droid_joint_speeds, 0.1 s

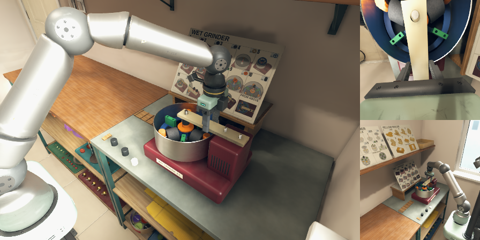R joints 8 38 -33 78 20 70 48, 560 -284 1056, 0 -1 -100, 100 0 0, 48. Torso joints 538. Base. Camera 64 -556 1494, 62 50 -60, 63 -78 0

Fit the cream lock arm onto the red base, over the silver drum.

[0.00, -0.01, 0.00, 0.00, 0.00, 0.01, 0.00, 0.51, 0.000, 0.000, 0.000, 0.00]
